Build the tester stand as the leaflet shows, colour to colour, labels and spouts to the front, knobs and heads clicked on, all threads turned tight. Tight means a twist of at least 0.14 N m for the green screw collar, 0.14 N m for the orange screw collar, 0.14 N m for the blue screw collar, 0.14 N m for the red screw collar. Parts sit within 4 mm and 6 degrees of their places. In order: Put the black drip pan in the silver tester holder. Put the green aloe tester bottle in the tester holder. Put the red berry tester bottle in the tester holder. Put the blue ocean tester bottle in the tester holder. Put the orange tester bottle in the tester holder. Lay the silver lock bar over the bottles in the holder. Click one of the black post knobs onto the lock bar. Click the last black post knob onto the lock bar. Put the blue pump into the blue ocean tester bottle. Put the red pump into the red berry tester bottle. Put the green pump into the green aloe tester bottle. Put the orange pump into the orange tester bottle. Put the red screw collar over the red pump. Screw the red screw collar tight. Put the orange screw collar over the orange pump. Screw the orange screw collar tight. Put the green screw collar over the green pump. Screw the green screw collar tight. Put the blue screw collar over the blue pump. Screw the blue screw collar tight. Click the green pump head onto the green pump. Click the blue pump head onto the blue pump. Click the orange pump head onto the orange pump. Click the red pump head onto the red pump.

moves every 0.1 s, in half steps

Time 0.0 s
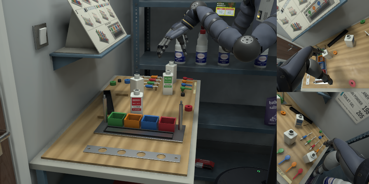C521 R560582689500600500400500494096t515488623i521606624m504606625r487607622l472604602e640589697 L541575579500600500600500506096t515512623i521394624m504394625r487393622l472396602e599555512

hold
R496502492499502504500
R487506479499508512500
R475520459500510514500
R461536440501508513500
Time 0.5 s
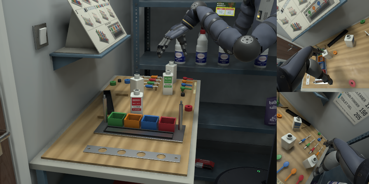C521 R556585683492600500400492499096t515488623i521606624m504606625r487607622l472604602e642591693 L541575579500600500600500506096t515512623i521394624m504394625r487393622l472396602e599555512

R450544428501504510500
R445542425500502507500
R439524426499502504500
R436498426499502504500
R436470431499502504500
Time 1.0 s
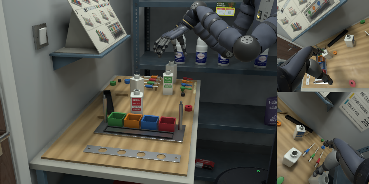C521 R539591663487599500401487502096t515488623i521606624m504606625r487607622l472604602e634594679 L541575579500600500600500506096t515512623i521394624m504394625r487393622l472396602e599555512

R441448437499502504500e418476474
R445434446499502504500e416464489
R448426456501502503500e416458482
R454418457499502504500e417450488
R458416455499502504500e422446494
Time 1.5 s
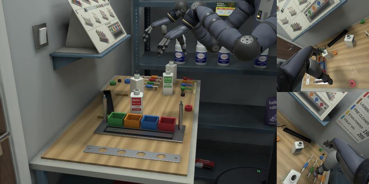C521 R525571649484599501401484504096t515488623i521606624m504606625r487607622l472604602e610584674 L541575579500600500600500506096t515512623i521394624m504394625r487393622l472396602e599554512

R487438465500504507500e457470493
R531474475501506510500
R563514492500508514500
R577548508501510517500
R568564514502512518500e611560514
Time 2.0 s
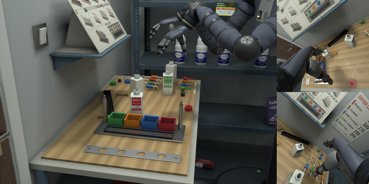C521 R536572645472596503405472511096t515488623i521606624m504606625r487607622l472604602e616587675 L541575579500600500600500506096t515512623i521394624m504394625r487393622l472396602e599555512

R547564509504514522500e609550506
R527550503503512521500e587534503
R512534501502508516500
R504518498502506508500
hold
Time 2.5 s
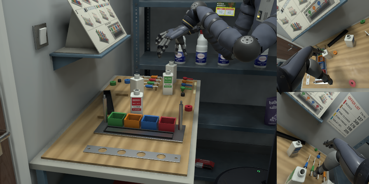C521 R540582646459591508411458519096t515488623i521606624m504606625r487607622l472604602e636596676 L541575579500600500600500506096t515512623i521394624m504394625r487393622l472396602e599555512

R500502500502500501500
hold
hold
B500500502
B500500509
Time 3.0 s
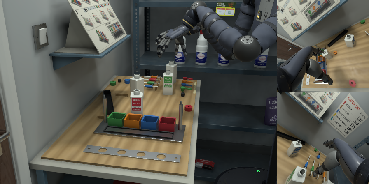C521 R540582646458591508411457518096t515488623i521606624m504606625r487607622l472604602e636596676 L541575579500600500600500506096t515512623i521394624m504394625r487393622l472396602e599555512

B500500519
R500498500 B500500528
R499498497 L501500496 B500500536
B500500545
B500500552
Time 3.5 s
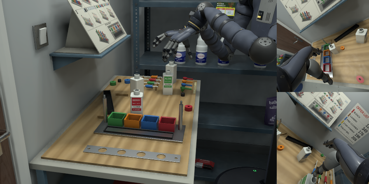C521 R536582627458591503410458506096t515488623i521606624m504606625r487607622l472604602e628596670 L546575560500600500598500520096t515512623i521394624m504394625r487393622l472396602e610555503

R501500498 L501500498 B500500558
B500500564
R501500498 B500500570
L503498499 B500500574
B500500577
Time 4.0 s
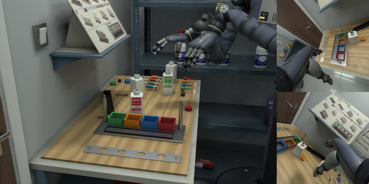C521 R535582589458591492411458482096t515488623i521606624m504606625r487607622l472604602e613596655 L562575527500600500590500544096t515512623i521394624m504394625r487393622l472396602e638555490

R501498498 L501500498 B500500579
B500500580
B500500580
R502500501 B500500580
B500500578
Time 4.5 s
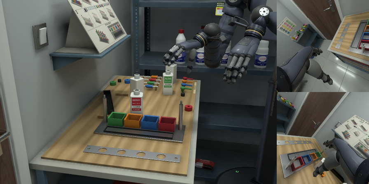C521 R546582546463591480421458456096t515488623i521606624m504606625r487607622l472604602e601596633 L591575496500600500572500570096t515512623i521394624m504394625r487393622l472396602e675555483

B500500574
B500500570
B500500565
B500500559
B500500553
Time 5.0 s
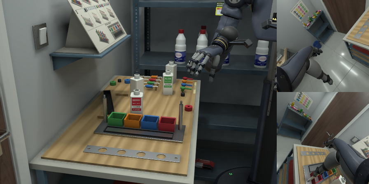C521 R565582515469591471434458438096t515488623i521606624m504606625r487607622l472604602e596596612 L621575477500600500552500585096t515512623i521394624m504394625r487393622l472396602e707555486

R499500502 L499498502 B500500546
B500500537
B500500528
R498500503 L496500502 B500500520
B500500511
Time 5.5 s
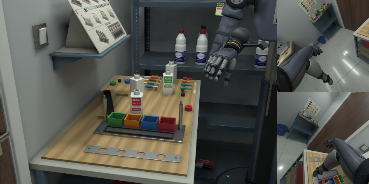C521 R576582503473591468442457430096t515488623i521606624m504606625r487607622l472604602e596596602 L636575472500600500542500591096t515512623i521394624m504394625r487393622l472396602e722555491

R496500502 B502500503
B510500500
B522500500
B534500500
L495506489 B544500499
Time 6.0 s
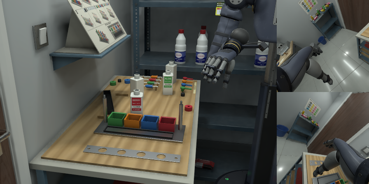C521 R572581494473590467442457430096t515488623i521606624m504606625r487607622l472604602e592596593 L632574462500600500542500591096t515512623i521394624m504394625r487393622l472396602e719555483

B553500500
B559500500
B562500500
B563500500
B562500500
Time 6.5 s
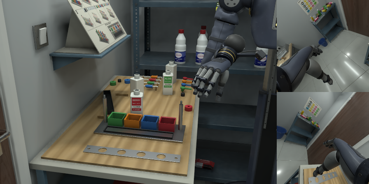C521 R557582463473591467442457430096t515488623i521606624m504606625r487607622l472604602e578596564 L617575431500600500542500591096t515512623i521394624m504394625r487393622l472396602e705555454

B558500500
B552500500
B543500500
B533500500
B521500500
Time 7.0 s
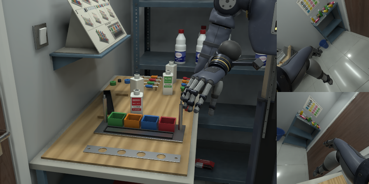C521 R547582440473591468442458430096t515488623i521606624m504606625r487607622l472604602e567596540 L607575409500600500542499591096t515512623i521394624m504394625r487393622l472396602e694555430

B509500500
B501500498
B499500493
R502498504 B500500486
B500500480
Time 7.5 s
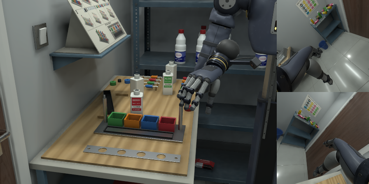C521 R545581443472590468440457432096t515488623i521606624m504606625r487607622l472604602e566596540 L603574410500600500544500590096t515512623i521394624m504394625r487393622l472396602e691555427

B500500474
R497500501 B500500469
L499498504 B500500464
L499498504 B500500459
B500500453
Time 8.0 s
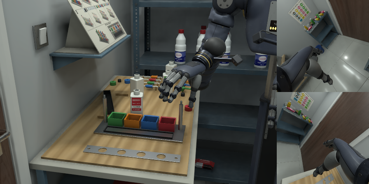C521 R532581458468590472432457441096t515488623i521606624m504606625r487607622l472604602e567596550 L586574417500600500556500583096t515512623i521394624m504394625r487393622l472396602e676555423

B500500449
B500500444
R499500502 L499500502 B500500440
B500500436
B500500433
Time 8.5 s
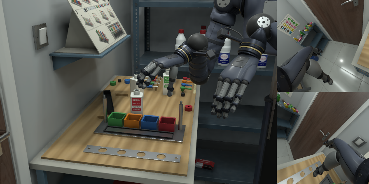C521 R516582487462591480420458458096t515488623i521606624m504606625r487607622l472604602e571596568 L559575435500600500573500568096t515512623i521394624m504394625r487393622l472396602e649555420

B500500429
B500500426
B500500423
R501500503 L499498502 B500500421
R501500503500502500500 B500500419
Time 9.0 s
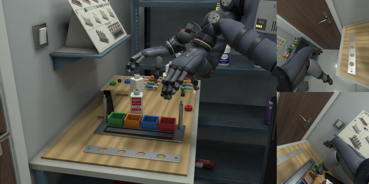C521 R506582528458591492411458483096t515488623i521606624m504606625r487607622l472604602e581596589 L532575466500600500590500544096t515512623i521394624m504394625r487393622l472396602e615555425

B500500417
B500500416
B500500416
B500500416
B500500415
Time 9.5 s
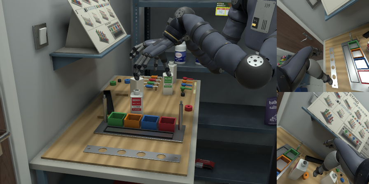C521 R509582574458591506410458512096t515488623i521606624m504606625r487607622l472604602e600596608 L514575507500600500599500513096t515512623i521394624m504394625r487393622l472396602e579555442

B500500416
B500500417
B500500418
B500500420
B500500422
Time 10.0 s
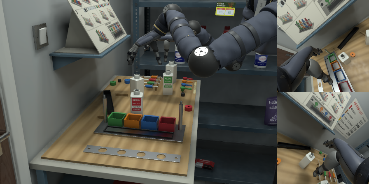C521 R526582616462591519419458540096t515488623i521606624m504606625r487607622l472604602e623596620 L509575551500600500598500482096t515512623i521394624m504394625r487393622l472396602e552555469

B500500425
B500500428
L501500498 B500500431
B500500434
B500500438
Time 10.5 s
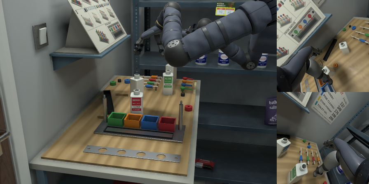C521 R550582646468591528432458560096t515488623i521606624m504606625r487607622l472604602e645596624 L517575587500600500590500456096t515512623i521394624m504394625r487393622l472396602e536555498

B500500443
B500500447
R499498497 B500500452
L499500497 B500500457
R498500499 B500500462
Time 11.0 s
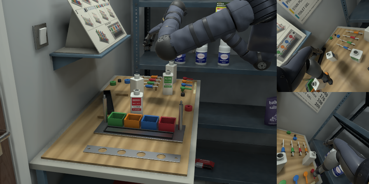C521 R571582662474591534444458572096t515488623i521606624m504606625r487607622l472604602e661596623 L528575611500600500580500440096t515512623i521394624m504394625r487393622l472396602e529555520

B500500467
B500500473
R499500497500498500500 B500500479
B500500485
R498498499 L499500497 B500500490
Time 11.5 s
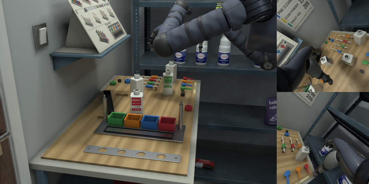C521 R582582668477591535450458576096t515488623i521606624m504606625r487607622l472604602e670596621 L534575621500600500575500433096t515512623i521394624m504394625r487393622l472396602e528555532

hold
L498500499
hold
hold
L500498500
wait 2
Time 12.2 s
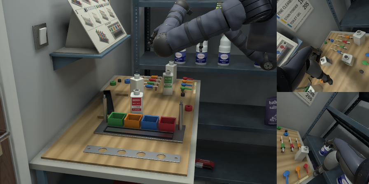C521 R582582669477591536450458576096t515488623i521606624m504606625r487607622l472604602e670596621 L534575621500600500574500433096t515512623i521394624m504394625r487393622l472396602e528555533

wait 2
Li501500500r500507501l500501501
Li502500500m501500500r500533498l502518507
Lm502500500r502562474l505549500
Li502500500r502556453l507563474
Lr503533451l505546452
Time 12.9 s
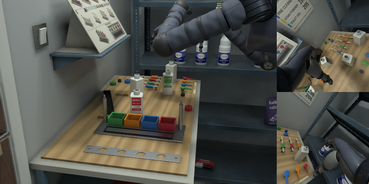C521 R582582669477591536450458576096t515488623i521606624m504606625r487607622l472604602e670596621 L534575621500600500574500433096t515512623i523394624m506394625r488453599l475444603e528555533

Lr502508471l503518460
Ll500501479
Ll501500496
L489508498500496500500t500493501i500510501m500508500r500499496l501499497
L468526493502486501500t500488501i500515501m500512500
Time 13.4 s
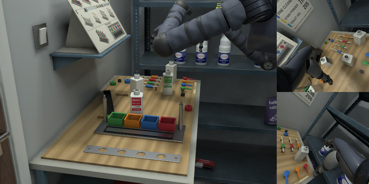C521 R582582669477591536450458576096t515488623i521606624m504606625r487607622l472604602e670596621 L533575621500600500575500434096t515511623i524397625m506395625r490460569l479462561e528555532

L447546486504476505500t500488501i500514500m500512500l500499498
L433560482504470505500t500487500i500511500m500512500
L427564480504468505500t500487500i500512500m500512500
L428566478503468507500t500487500i500513500m500512500
L431568478503470507500t500487500i500512500m500512500
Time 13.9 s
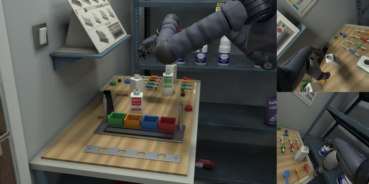C521 R582582669477591536450458576096t515488623i521606624m504606625r487607622l472604602e670596621 L515591616495600502590505457058t515490624i524419625m506415625r490460567l479461560e529561526

L432570476503470507500t500489500i500512500m500512500e507516483
L433568474503470507500t500490500i500512500m500512500
L431568473501472506500t500491500i500512500m500512500
L429566477501474506500t500491500i500505500m500512500
L428564478501474506500t500490500i500505500m500505500
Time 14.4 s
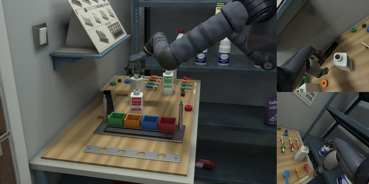C521 R582582669477591536450458576096t515488623i521606624m504606625r487607622l472604602e670596621 L496610609490599502598510483025t515475624i524436626m506434626r490460567l479461560e532565523

L425560479501474506500t500497500m500505500
L422558479500474507500t500496500
L425560483500474507500t500498499i500502499m500503499r500500499
L428558486501476506500t501490498i499505499m500505498r500500497l500500498e511496545
L440554489501478506500t500499500i500501500m500501500r500500499l501500500
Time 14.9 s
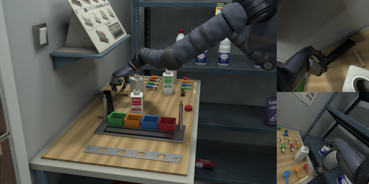C521 R582582669477591536450458576096t515488623i521606624m504606625r487607622l472604602e670596621 L475627604485599499599515507013t515468624i524440625m506439625r490460566l479461559e535567532

L461548493501484506500t500495499i499502500m500503500r500500499l500500499
L482536498501490503500t499503501i500497501m500498501r500500501l500500501
hold
L499500502
hold
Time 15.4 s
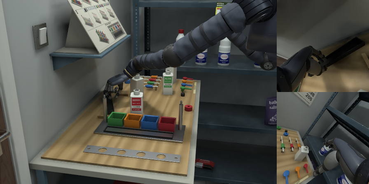C521 R582582669477591536450458576096t515488623i521606624m504606625r487607622l472604602e670596621 L469635603483599498597517516013t515467624i523439626m506439625r490460566l479461559e538567539

hold
hold
hold
hold
L498514499
L496528499499500502500
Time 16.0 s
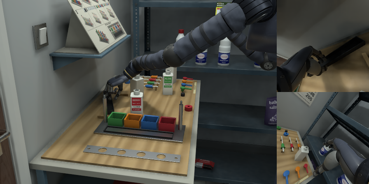C521 R582582669477591536450458576096t515488623i521606624m504606625r487607622l472604602e670596621 L469637603483599497597517516013t515467624i523439626m506439625r490460566l479461559e538567540

L496530502
L497522501
L498514499
L498508499
hold
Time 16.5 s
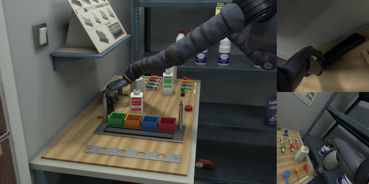C521 R582582669477591536450458576096t515488623i521606624m504606625r487607622l472604602e670596621 L468641603483598497597518515013t515467624i523439626m506439625r490460566l479461559e541567545

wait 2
Lt500495500i500506500m500505500
hold
Lt500495500i500507499m500505500
Lt500495500i500507499m500505500
Lt500496500m500505500
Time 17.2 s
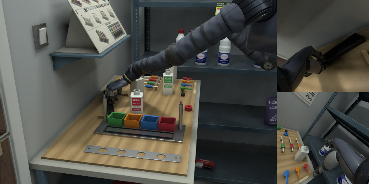C521 R582582669477591536450458576096t515488623i521606624m504606625r487607622l472604602e670596621 L468641603483598497597518515002t515462624i524446626m506445625r490460566l479461559e541567545

Lt500497500i500501500m500505500
Lt501493497i499503498m500502498
Lt502486494i498507497m500505496r500500497l500500498
Lt502480491i498510495m500508494l501500497
Lt502482492i498510496
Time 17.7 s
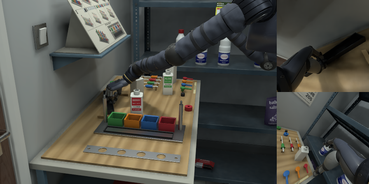C521 R582582669477591536450458576096t515488623i521606624m504606625r487607622l472604602e670596621 L468641603483598497597518515000t515460624i524447625m506447625r490460564l479461558e541567545

Lt502482493r500500497l501499497
hold
Lm498508496r500500497l500500498
Lr500500497l500500498
hold
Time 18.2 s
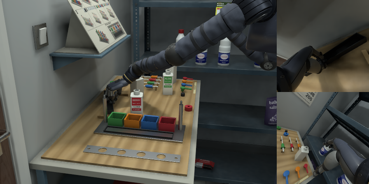C521 R582582669477591536450458576096t515488623i521606624m504606625r487607622l472604602e670596621 L468641603483598497597518515000t515460624i524447625m506447625r491460560l479460554e541567545

L501486498500504500500r500499497l500499498
L499464497500512500500
L498448492500522500500
L500438486501530498500r499499499l500499499
L501438477501536498500e460484406
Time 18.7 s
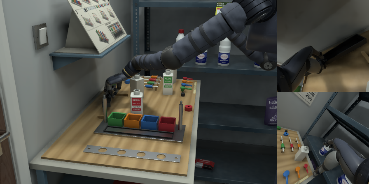C521 R582582669477591535450458576096t515488623i521606624m504606625r487607622l472604602e670596621 L468631601483598500598517501000t515460624i524447625m506447625r490459557l479459552e535567531

L501440469500538500500
L501444462500538500500i497510496r500499499
L501448452501536498500
L501452441501536498500
L501456433500538500500
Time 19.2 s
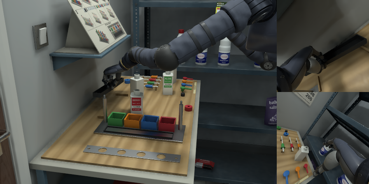C521 R582582669477591535450458576096t515488623i521606624m504606625r487607622l472604602e670596621 L468616590483598506593518467000t515460624i524448625m506447625r490458556l478458551e528560504

L504458428500538500500
L509460425501536498500
L513462422501536498500
L517464417501538498500
L523468415501538498500
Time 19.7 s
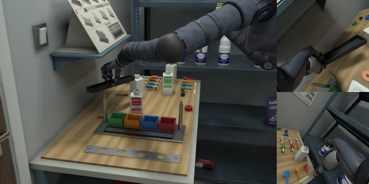C521 R582582669477591535450458576096t515488623i521606624m504606625r487607622l472604602e670596621 L472606569486598511575518436000t515460624i524448625m506447625r490458556l478458551e528544476

L529474413501536498500
L531486417499536497500
L530496426499534497500
L526502436501532498500
L522508445500530500500
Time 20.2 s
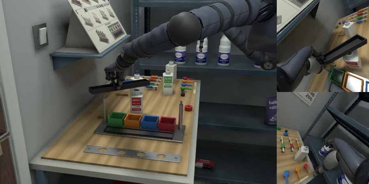C521 R582582669477591536450458576096t515488623i521606624m504606625r487607622l472604602e670596621 L480602548491599514550517415000t515460624i524448625m506447625r490458556l478458551e535527459

L520512448500528500500
L522516450501526498500
L522520450501528498500
L523524451500532500500
L526528450502534501500
